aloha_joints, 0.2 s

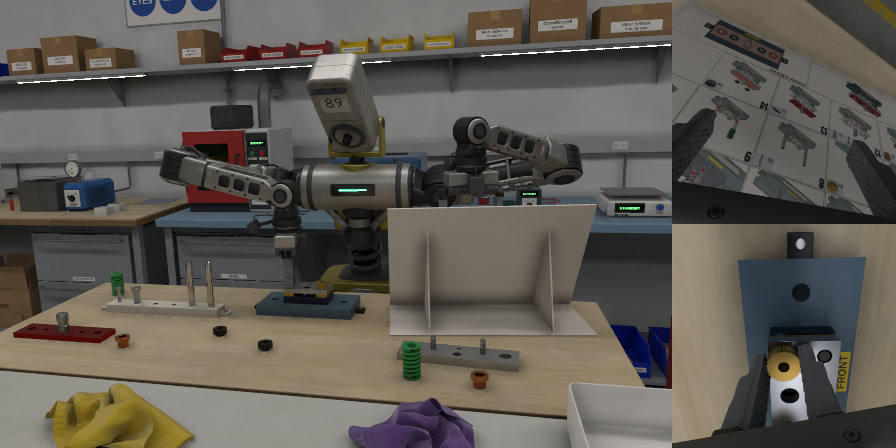R joints 111 40 -108 131 -80 76 166, 309 -117 76, 0 0 -100, -98 -20 0, 25. L joints 148 79 -116 132 -61 107 -107, 270 300 207, 0 0 -100, -33 95 0, 110. Torso joints 393. Base. Camera 1576 312 467, -95 -23 -19, -23 97 -4
[2.590, 1.382, -2.024, 2.297, -1.066, 1.862, -1.863, 1.00, 1.946, 0.691, -1.885, 2.282, -1.391, 1.334, 2.896, 0.23, 0.393, 0.000, 0.000, 0.000]

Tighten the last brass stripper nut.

[2.590, 1.382, -2.024, 2.297, -1.066, 1.862, -1.863, 1.00, 1.940, 0.692, -1.879, 2.282, -1.393, 1.339, 2.823, 0.32, 0.393, 0.000, 0.000, 0.000]
